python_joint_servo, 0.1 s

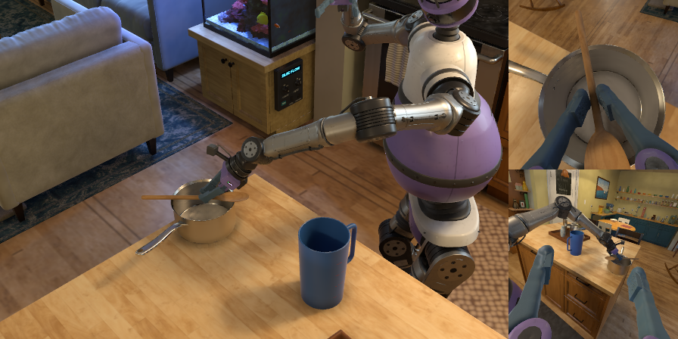R joints 49 45 -5 134 -72 60 6, 346 -127 414, 23 97 -7, 97 -23 -12, 100. L joints -62 141 34 78 -99 22 53, 714 376 111, 72 0 -70, 0 -100 0, 11. Torso joints 289. Camera 470 1681 1203, 7 -79 -61, -100 -5 -4
right.servo_j([0.860, 0.793, -0.091, 2.341, -1.257, 1.050, 0.113])
right.gripper.move(0.100)
left.servo_j([-1.089, 2.464, 0.594, 1.369, -1.721, 0.383, 0.929])
left.gripper.move(0.011)
torso.move(0.289)

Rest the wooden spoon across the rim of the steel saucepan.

left.gripper.move(0.035)
